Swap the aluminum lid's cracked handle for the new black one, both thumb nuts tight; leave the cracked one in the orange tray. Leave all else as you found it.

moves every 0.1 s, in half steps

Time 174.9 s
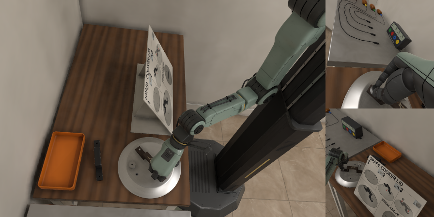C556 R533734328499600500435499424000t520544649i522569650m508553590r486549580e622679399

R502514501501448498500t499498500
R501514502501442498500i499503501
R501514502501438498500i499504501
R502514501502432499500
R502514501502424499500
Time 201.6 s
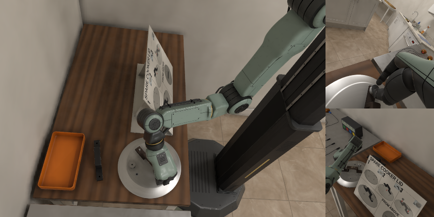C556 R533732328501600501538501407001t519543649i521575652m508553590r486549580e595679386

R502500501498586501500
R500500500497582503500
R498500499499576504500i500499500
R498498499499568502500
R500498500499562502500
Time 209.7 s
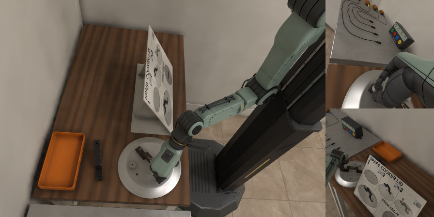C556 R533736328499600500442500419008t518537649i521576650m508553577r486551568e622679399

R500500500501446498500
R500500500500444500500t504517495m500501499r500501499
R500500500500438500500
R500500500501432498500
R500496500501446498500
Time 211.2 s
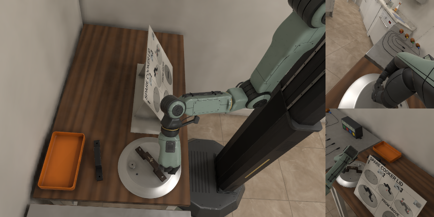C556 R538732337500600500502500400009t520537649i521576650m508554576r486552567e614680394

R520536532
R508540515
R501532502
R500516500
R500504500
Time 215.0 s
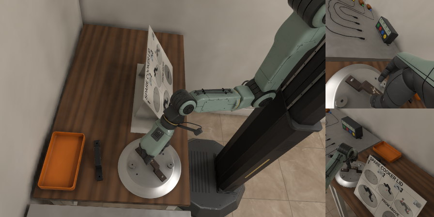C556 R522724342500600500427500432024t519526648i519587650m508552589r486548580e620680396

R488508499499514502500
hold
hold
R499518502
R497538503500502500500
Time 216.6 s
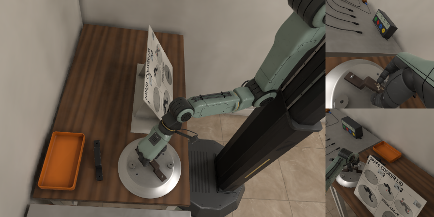C556 R520733342500600500424500435016t519531649i521579650m508552589r486548580e620680396

Rt500504500
Rt500505500i501494500
Rt500505500i501494500
Rt500501499i500498499
Rt501507498i501492497m500500499r500500499
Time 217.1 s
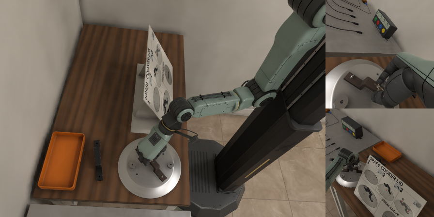C556 R520733342500600500424500435010t520534649i521574651m508553589r486548580e620680396

Rt501514496i502486495m500500496r500500496
Rt502519495i503482494
R500490500m500500496r500500496
R500476500m500500496r500500497
R500464500i503482494m500500496r500500497
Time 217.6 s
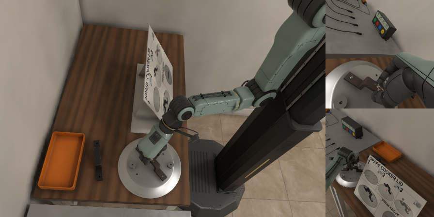C556 R520730342500600500424500435008t520536649i521573650m508553583r486548574e620680396

R500458500m500500496r500501497
R500466500m500500496r500501497
R500484500
R500496500m500500497r500501497
Rm500500497r500501497
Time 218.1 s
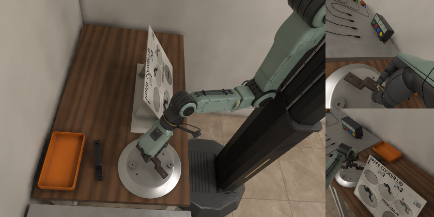C556 R520724342500600500424500435008t520536649i521573650m508553578r486550570e620680396

hold
R492492500m500501498r500501498
R477478500500504500500
R452478499500512500500
R423492500500518500500
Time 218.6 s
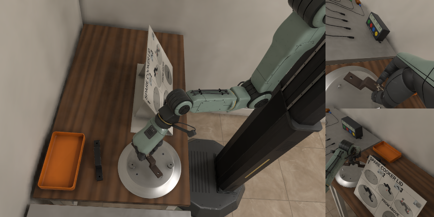C556 R515721342500600500422500438009t520536649i521573650m508554576r486551567e615680394

R405502499500522500500
R399504499500524500500
R397504499502526501500
R398502501501526502500
R398502501499524502500
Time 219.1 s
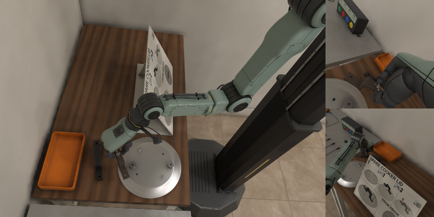C556 R485722342501600500409501459009t520536649i521573650m508554576r486551567e593678387

R398504501499524502500
R397504499501526502500
R397504499501526502500
R399502499501524502500
R399502499501524502500
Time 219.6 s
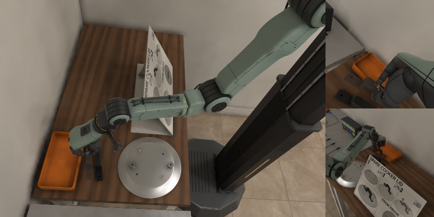C556 R459723343501600500402501480009t520536649i521573650m508554576r486551567e569670379

R403502498499524502500
R411504499499522502500
R423504500501520504500
R436502499501516504500
R459500499501510502500
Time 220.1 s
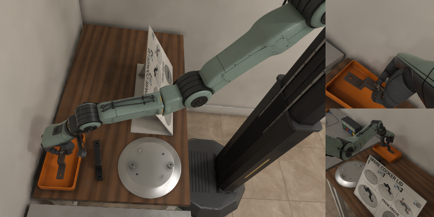C556 R436724342501600500400501499009t520536649i521573650m508554576r486551567e547655373

R482498499
R498500499
R502500501499500502500
hold
R502512501
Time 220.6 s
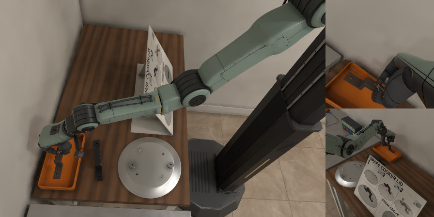C556 R434724342500600500400500501009t520536649i521573650m508554576r486551567e545653372

R501532502500502500500
R501546502
R499548502
R500542500
R500532500
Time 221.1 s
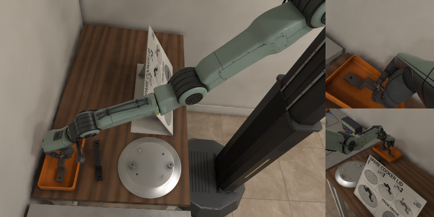C556 R434736343500600500400500502009t520536649i521573650m508554576r486551567e542650371

R502520501
R500508500
hold
hold
Rt502514496i502487496
Rt501505499i501496499
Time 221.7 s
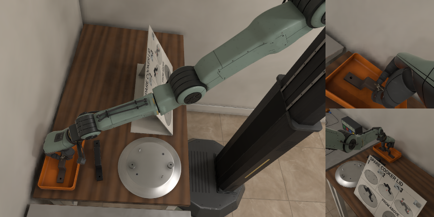C556 R434738343500600500400500502009t520536649i521573650m508554576r486551567e540648371

Rt500499500i500501500
hold
Rt500499500
Rt500499500i500500499
Rt500497500i499502500
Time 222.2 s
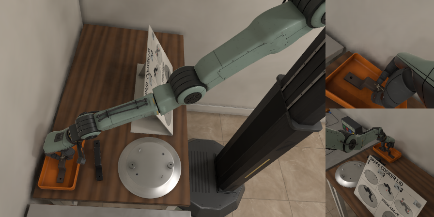C556 R434738343500600500400500502012t520533649i521575650m508554576r486551567e540648371

Rt500493500i499508500m500499503r500499504
Rt500492500i498511500m500497505r500498507
Rt500495500i499508500m500499509r500497508
Rt500499500m500501506r500499507
Rm500500504r500500505
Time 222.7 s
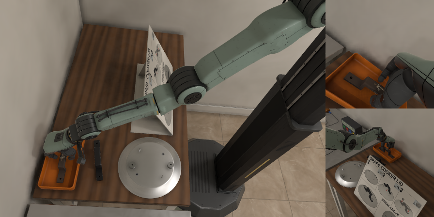C556 R434738343500600500400500502023t519526649i520585650m508552583r486548575e540648371

R500496500m500500503r500500504
R500474500m500500503
R504452501m500500503
R516450502500496500500m500500503
R530458504500494500500
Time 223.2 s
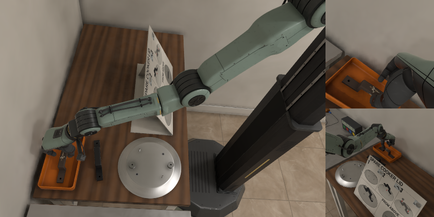C556 R434731343500600500400500501023t519527649i520586650m508552588r486548580e546654373

R538462504500492500500
R552474506501490498500
R571492507501486498500
R583502508501482498500
R587502509501482498500
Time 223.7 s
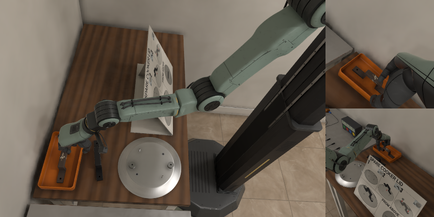C556 R449724344499600500400499491023t519527649i520586650m508552589r486548580e564667378

R580502509499484498500
R566504508499486498500
R546504506501490498500
R522504502
hold
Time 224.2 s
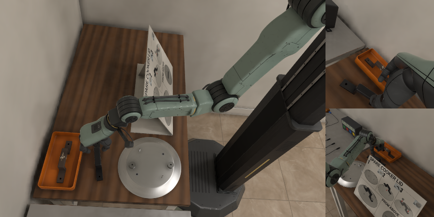C556 R467724346499600500402499479023t519527649i520586650m508552589r486548580e578674383

hold
hold
R500520500
R500540500
R500550500
